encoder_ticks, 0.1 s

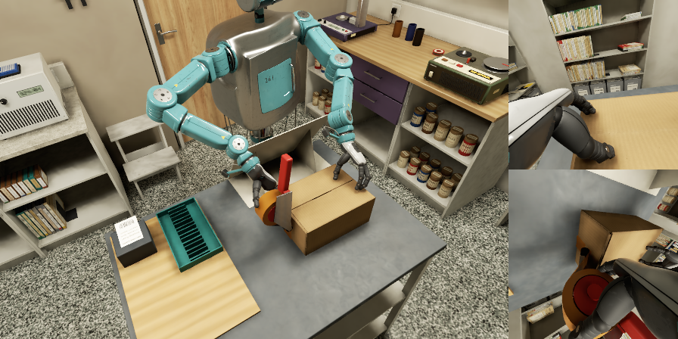R joints 99 77 -123 110 16 -28 -30, 534 -443 192, 81 -52 -27, 30 76 -58, 96, tips 13 -11 123, 24 108 121, 6 108 126. L joints 77 -11 -92 44 44 -41 93, 616 -151 151, 9 -51 -86, -99 -14 -2, 72, tips 17 -7 125, 21 -90 126, 6 -98 124. Torso joints 410. Base. Camera 1012 -870 972, -57 45 -69, 67 74 -7
3179,2926,646,3295,2232,1727,1707,96,13,-11,123,24,108,121,6,108,126,2925,1925,999,2547,2544,1578,3106,72,17,-7,125,21,-90,126,6,-98,124,410,0,0,2048

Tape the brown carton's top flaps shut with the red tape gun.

3177,2915,652,3300,2234,1721,1716,89,14,21,126,21,90,125,4,82,127,2916,1916,1002,2526,2573,1583,3080,73,15,-4,125,21,-90,126,4,-92,126,409,0,0,2048
